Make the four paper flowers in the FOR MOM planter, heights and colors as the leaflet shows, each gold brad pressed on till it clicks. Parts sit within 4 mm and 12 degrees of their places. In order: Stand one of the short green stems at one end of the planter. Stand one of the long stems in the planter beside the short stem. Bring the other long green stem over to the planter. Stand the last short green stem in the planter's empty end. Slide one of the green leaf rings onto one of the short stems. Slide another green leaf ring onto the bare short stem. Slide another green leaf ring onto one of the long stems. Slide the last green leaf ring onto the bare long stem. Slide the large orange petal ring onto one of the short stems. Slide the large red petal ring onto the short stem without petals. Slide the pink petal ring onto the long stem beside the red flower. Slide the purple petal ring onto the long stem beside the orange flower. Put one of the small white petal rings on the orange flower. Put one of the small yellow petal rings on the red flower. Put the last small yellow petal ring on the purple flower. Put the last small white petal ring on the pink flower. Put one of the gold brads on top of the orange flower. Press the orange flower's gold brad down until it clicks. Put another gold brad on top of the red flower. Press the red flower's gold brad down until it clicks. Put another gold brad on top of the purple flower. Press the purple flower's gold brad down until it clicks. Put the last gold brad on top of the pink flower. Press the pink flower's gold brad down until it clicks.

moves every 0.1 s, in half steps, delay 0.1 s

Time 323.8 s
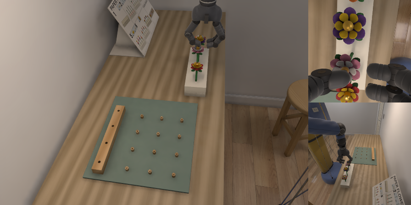C545 R542653489499600500599500484022t500474664i515519660m485519661e626527542

Rt500505496
Rt500505496
Rt500503497
hold
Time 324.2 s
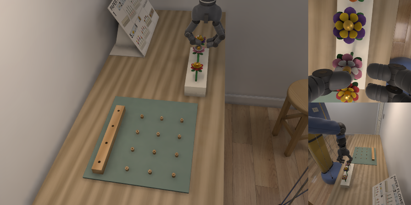C545 R542653489500600500599500484018t500478660i515519660m485519661e626525542

hold
hold
R502484515t500492500i500508500m500507500
R504470537t500484501i500516500m500516500
R504454556t500482508i500523513m500523513
